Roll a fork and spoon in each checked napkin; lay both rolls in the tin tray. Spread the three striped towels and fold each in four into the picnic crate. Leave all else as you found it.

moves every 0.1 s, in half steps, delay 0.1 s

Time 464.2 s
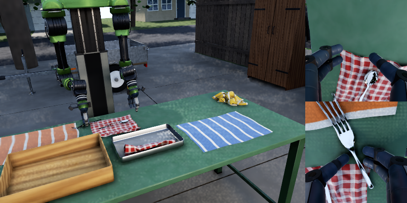C522 R385653571500600502464498593022t500480646i512519647m488519647e332606658 L460641594497600506546507411046t500532646i512469647m488468647e440607688

Rt500506500i500495500m500494500
Rt500506500i500495500m500494500
Rt500505500i500495500m500494500
Rt500506500i500495500m500494500
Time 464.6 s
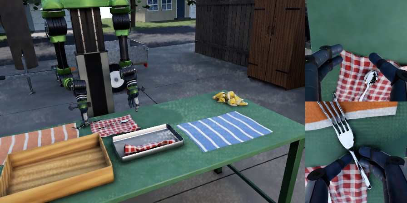C522 R385653571500600502464498593010t500486646i512513647m488512647e332606658 L460641594497600506546507411046t500532646i512469647m488468647e440607688

Rt500500499i500495500m500499499
Ri500495500
Rt500503499i500499499m500497499
Rt500508498i500498499m500494499
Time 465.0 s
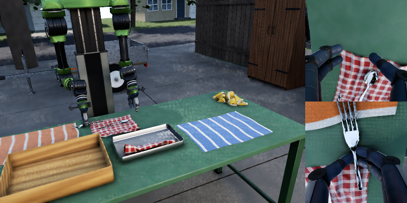C522 R385653571500600502464498593006t500486645i512508647m488510647e332606658 L460641594497600506546507411046t500532646i512469647m488468647e440607688

Ri500499499
Rt500506498
Ri500497499m500494498
hold
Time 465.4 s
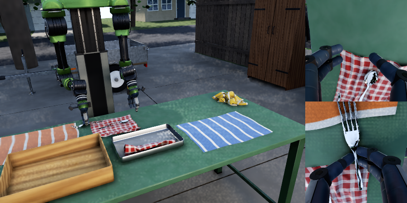C522 R385653571500600502464498593004t500489645i512509647m488510647e332606658 L460641594497600506546507411046t500532646i512469647m488468647e440607688

Rm500494497
hold
hold
Ri500496498
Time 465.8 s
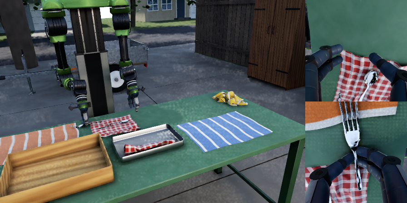C522 R385653571500600502464498593003t500489645i512509647m488509647e332606658 L460641594497600506546507411046t500532646i512469647m488468647e440607688

Rm500494498
hold
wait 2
Rt500506498m500493497
R498498501
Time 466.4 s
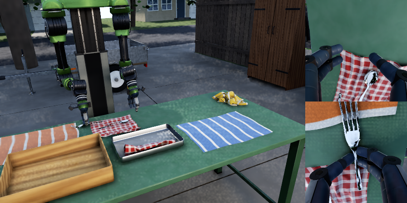C522 R385653571500600502464498593003t500489645i512509646m488509647e332606658 L460641594497600506546507411046t500532646i512469647m488468647e440607688

R498496501
R498494501
R501492502
R501492502
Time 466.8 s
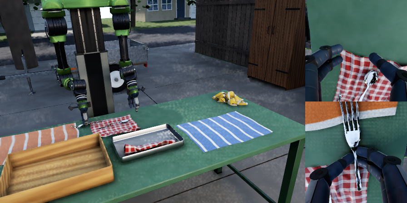C522 R385653571500600502464498593003t500489646i512509646m488509647e332606658 L460641594497600506546507411046t500532646i512469647m488468647e440607688

R501490502
R501490502
R503488501
R504486501
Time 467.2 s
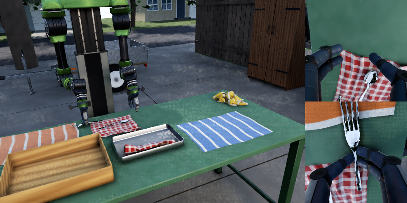C522 R385652571500600502464498593003t500489646i512509646m488509647e332607658 L460641594497600506546507411046t500532646i512469647m488468647e440607688

R508484499
R511484500
R511484500
R511486500
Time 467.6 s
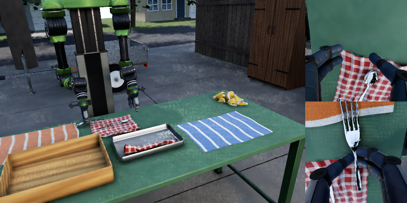C522 R387649570500600502464498593003t500489646i512509646m488509647e333607657 L460641594497600506546507411046t500532646i512469647m488468647e440607688

hold
hold
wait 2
R507496502
R515496501
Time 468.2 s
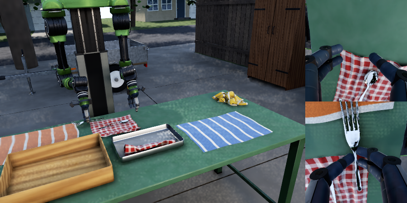C522 R388648570500600502464498593003t500489646i512509646m488509647e333607656 L460641594497600506546507411046t500532646i512469647m488468647e440607688

R532494501500498500500
R547494502
R561494504
R567494504500498500500
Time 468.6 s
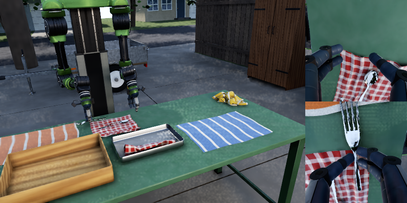C522 R392647570500600502463498593003t500489646i512509646m488509647e335607653 L460641594497600506546507411046t500532646i512469647m488468647e440607688

R570494505
R572496504
R574498506
R579500506
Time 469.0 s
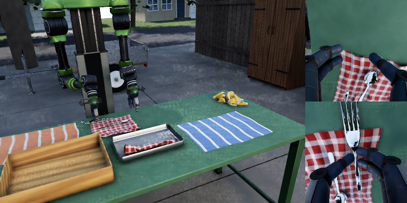C522 R404647571499600502463498593003t500489646i512509646m488509647e339607648 L460641594497600506546507411046t500532646i512469647m488468647e440607688

R581502507
R577506509
R566508506
R553508505
